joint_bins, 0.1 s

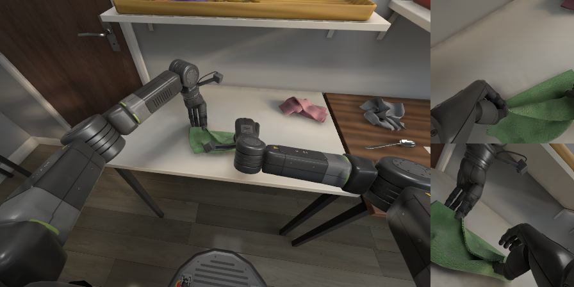R joints 71 23 -88 108 5 -84 87, 541 -11 56, 41 1 -91, 91 3 41, 36, tips 15 21 124, 21 72 125, 4 72 125, -12 73 122, -28 74 110. L joints 75 21 -62 61 66 -88 42, 589 130 40, -51 -20 -84, -85 -5 53, 0, tips 14 -41 125, 20 -50 125, 4 -51 125, -13 -47 121, -27 -49 110. Torso joints 234. Base. Head 8 46. Camera 120 12 536, 62 10 -78, 14 -99 -1

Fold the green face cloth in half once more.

129 127 130 126 136 129 125 95 128 128 128 128 128 128 128 128 128 128 128 128 128 128 128 128 128 128 128 128 128 128 0 128 128 128 128 128 128 128 128 128 128 128 128 128 128 128 128 128 128 128 128 128
